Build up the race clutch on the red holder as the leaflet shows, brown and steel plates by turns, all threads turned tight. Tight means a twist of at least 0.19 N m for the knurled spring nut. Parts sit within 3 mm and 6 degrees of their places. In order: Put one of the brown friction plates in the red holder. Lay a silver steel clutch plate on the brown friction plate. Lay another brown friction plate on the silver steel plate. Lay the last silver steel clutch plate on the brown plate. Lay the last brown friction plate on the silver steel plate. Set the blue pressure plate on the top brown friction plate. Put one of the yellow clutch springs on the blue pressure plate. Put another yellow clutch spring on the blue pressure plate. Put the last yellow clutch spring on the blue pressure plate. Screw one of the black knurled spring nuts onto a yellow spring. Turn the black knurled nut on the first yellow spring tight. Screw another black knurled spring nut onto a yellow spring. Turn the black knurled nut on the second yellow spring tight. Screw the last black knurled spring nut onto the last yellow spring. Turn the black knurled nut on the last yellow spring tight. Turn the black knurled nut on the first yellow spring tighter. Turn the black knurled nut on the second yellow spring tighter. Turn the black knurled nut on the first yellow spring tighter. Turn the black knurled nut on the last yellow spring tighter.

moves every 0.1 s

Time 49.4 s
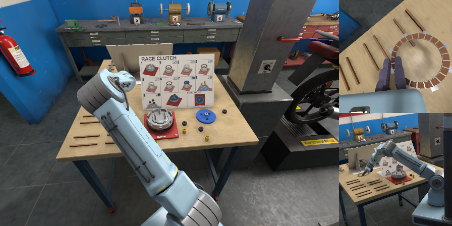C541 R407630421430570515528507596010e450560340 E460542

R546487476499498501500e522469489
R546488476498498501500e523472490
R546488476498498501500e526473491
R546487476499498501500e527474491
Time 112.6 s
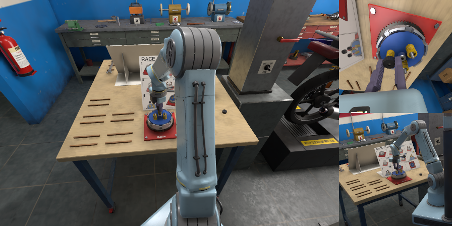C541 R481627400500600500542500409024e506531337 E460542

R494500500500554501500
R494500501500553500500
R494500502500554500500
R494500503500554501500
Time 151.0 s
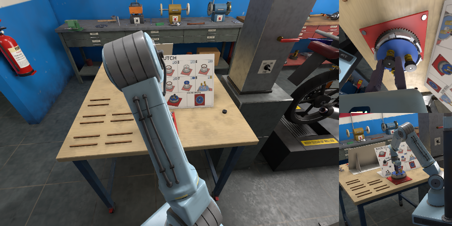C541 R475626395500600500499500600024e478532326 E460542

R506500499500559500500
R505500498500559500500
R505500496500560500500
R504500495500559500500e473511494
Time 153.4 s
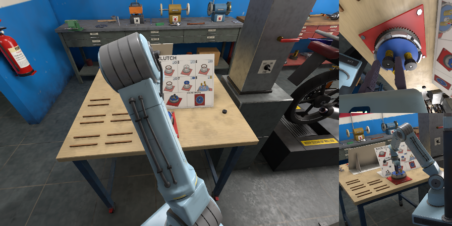C541 R475626396500600500491500600034e476533326 E460542

R492500499500442499500
R492500497499443500500
R494500496499443500500
R495500494500442500500
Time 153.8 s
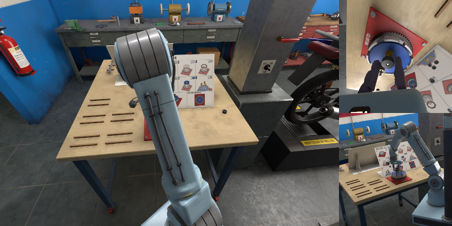C541 R472627394500600500418500557034e483530328 E460542

R496500493501442500500
R498500493501443499500
R500500492500443499500
R501500492500446499500
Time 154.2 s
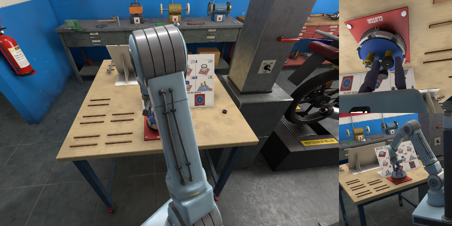C541 R472627391500600500403500474034e489528327 E460542

R503499496500468500500
R502500500500493500481
R501500504500523500500
R500500505500546500500
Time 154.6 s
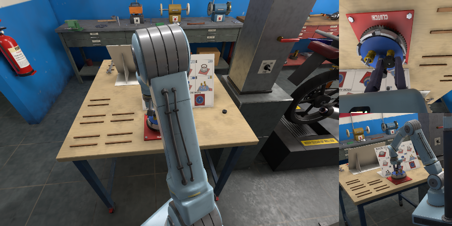C541 R472626391500600500402500480025e491528327 E460542

R500500506500556501500
R501501506500557501500
R502501505500558501500
R503502505500559501500
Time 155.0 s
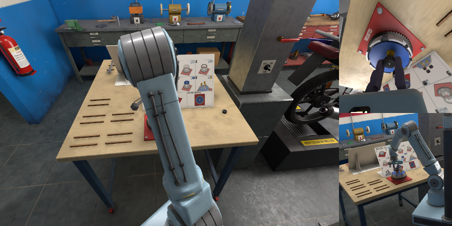C541 R473626394500600500421500562024e484530327 E460542

R504503504500558501500
R505503503500558501500
R506503502500557501500
R506503501500558500500
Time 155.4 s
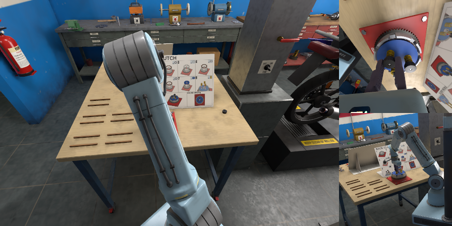C541 R475627395500600500496500600024e478532327 E460542

R506503499500559500500
R506503498500559500500
R505503496500558501500
R505503495500558500500
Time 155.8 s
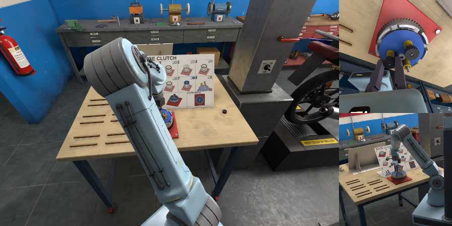C541 R478627394499600500574501568025e469535325 E460542

R504502494500559500500
R502502494500559500500
R500502494500558500500
R500502494500554500500
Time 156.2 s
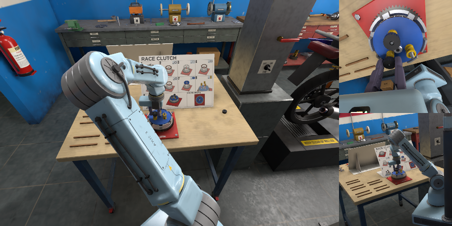C541 R478627392499600500599501487025e458540322 E460542

R499502496500534499500
R499501498500514500500
R500501499500503500500
hold
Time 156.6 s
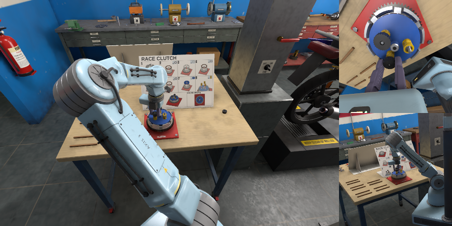C541 R478627391500600500594500467024e453544321 E460542

R500501500500500500510
hold
hold
hold
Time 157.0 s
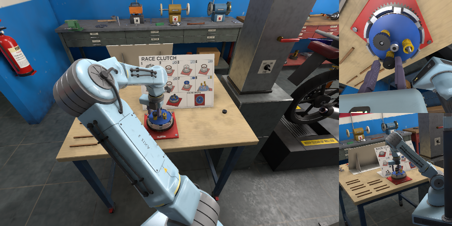C541 R478627391500600500594500467035e453544321 E460542

hold
hold
R502493500500499500500
R505484500500497500504
R515479504500487500500
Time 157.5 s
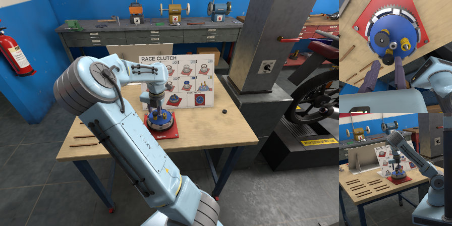C541 R480623391500600500596500472037e454542320 E460542

R525478509500476500500
R535488513499466500500
R540499515499460500500
R543507516500458500500
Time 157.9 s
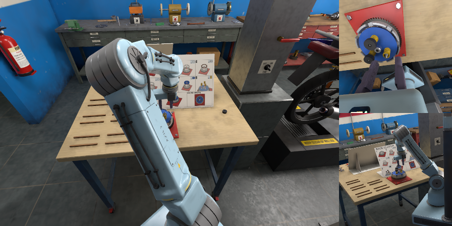C541 R495619397500600500597500525039e469535326 E460542

R544509515500458500500
R544511515500457499500
R544512516500457499500
R543511516500457500500
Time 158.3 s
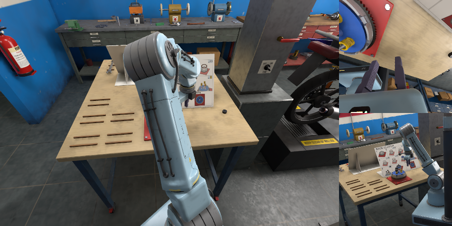C541 R514624405500600500563500578039e485535337 E460542

R543511516500457500500
R544511516500456500500
R543511515500457500500
R544512516500456500500
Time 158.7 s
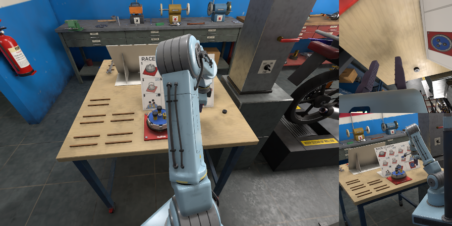C541 R534629412500600500501500600039e501538347 E460542

R544512516500457500500
R543511515500457500500
R543511515500457499500
R542511515500459499500
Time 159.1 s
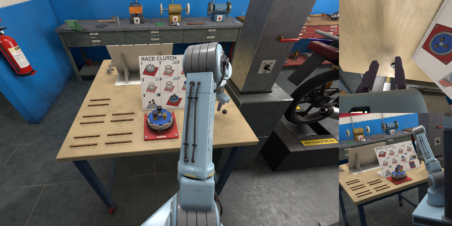C541 R552634420500600499440501580039e518544355 E460542

R539510514500461500500
R534509512500466500500
R527507510501473500500
R518505507501481500500
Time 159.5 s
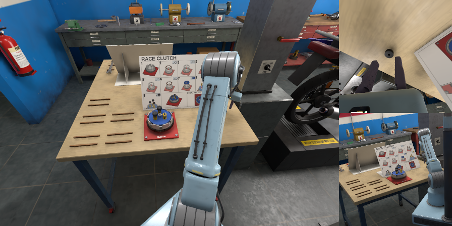C541 R566638425500600500410500543039e531552359 E460542

R512503504500488500500
R505501502
R502500501500499499500
hold
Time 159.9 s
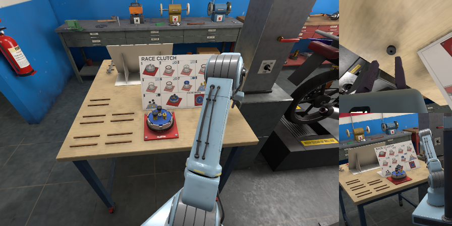C541 R568638426500600499407500537039e534553360 E460542

R499500500
hold
hold
R499509501
R499518501501499500500
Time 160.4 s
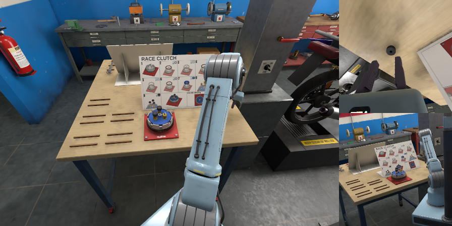C541 R568639426500600500407500537039e534554360 E460542

R498524501
R499523501500500501500
R499517501
R500511500
